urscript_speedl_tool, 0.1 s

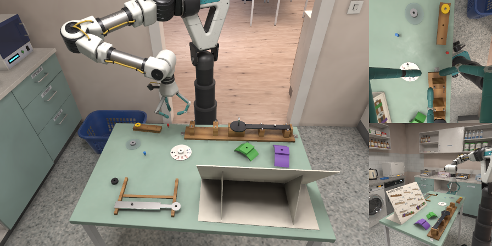R -106 746 935, 0 100 2, 62 -2 78, 47, tips 0 -30 167, 26 15 168, -26 15 168. Base. Camera 877, -4 64 77, 100 7 0

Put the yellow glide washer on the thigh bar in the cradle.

speedl(in_tool([0.228, -0.104, 0.035, 0.01, 0.00, 0.29]), a=5)
rq_move(188)
set_thumb([0.000, 0.000, 0.000])
set_index([0.000, 0.000, 0.000])
set_middle([0.000, 0.000, 0.000])
set_base([0.000, 0.000, 0.00])
